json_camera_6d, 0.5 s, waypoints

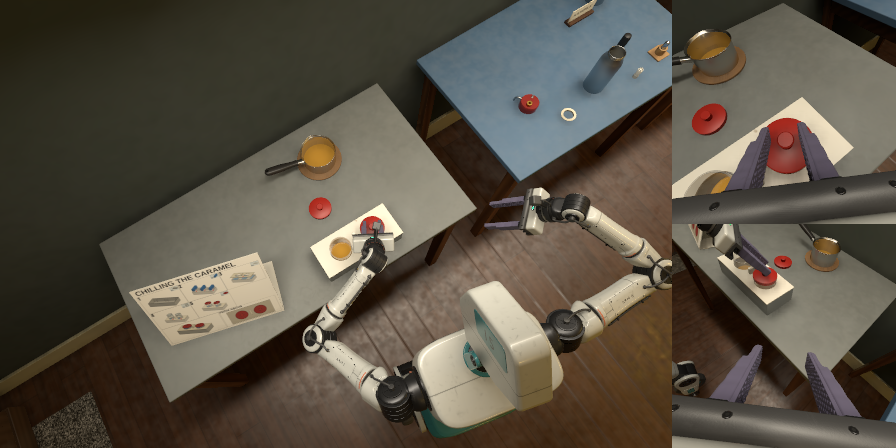R 487 -27 1417, -57 6 82, 31 -91 29, 64. L 125 2 1578, 4 -41 91, 100 -5 -7, 40. Base. Camera 1630, -8 -32 -94
{"right": {"position": [0.487, -0.027, 1.417], "rotation": [-0.760, -0.418, -0.499, 0.310, -0.906, 0.287], "gripper": 0.064}, "left": {"position": [0.125, 0.002, 1.578], "rotation": [-0.078, -0.912, -0.404, 0.996, -0.054, -0.071], "gripper": 0.040}, "base": [0.000, 0.000, 0.000]}

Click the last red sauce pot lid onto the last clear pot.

{"right": {"position": [0.487, -0.026, 1.417], "rotation": [-0.759, -0.418, -0.499, 0.310, -0.906, 0.287], "gripper": 0.064}, "left": {"position": [0.052, -0.044, 1.571], "rotation": [-0.146, -0.918, -0.369, 0.989, -0.142, -0.039], "gripper": 0.054}, "base": [0.000, 0.000, 0.000]}
